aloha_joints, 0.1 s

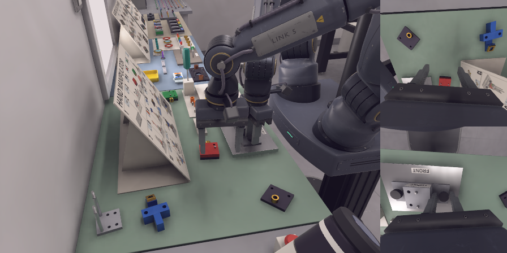R joints -47 48 4 102 -22 47 58, 326 105 819, 1 0 -100, -15 99 0, 32. L joints 8 22 13 98 -28 64 -80, 458 244 907, 0 0 -100, 99 -12 0, 72. Torso joints 429. Base. Camera 587 753 1323, -10 -82 -56, -99 14 -4
[0.139, 0.391, 0.219, 1.714, -0.482, 1.114, -1.397, 0.65, -0.816, 0.841, 0.066, 1.787, -0.386, 0.820, 1.019, 0.29, 0.429, 0.000, 0.000, 0.000]

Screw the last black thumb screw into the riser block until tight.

[0.139, 0.391, 0.219, 1.714, -0.482, 1.114, -1.397, 0.65, -0.728, 0.847, 0.179, 1.788, -0.491, 0.848, 0.634, 0.29, 0.429, 0.000, 0.000, 0.000]
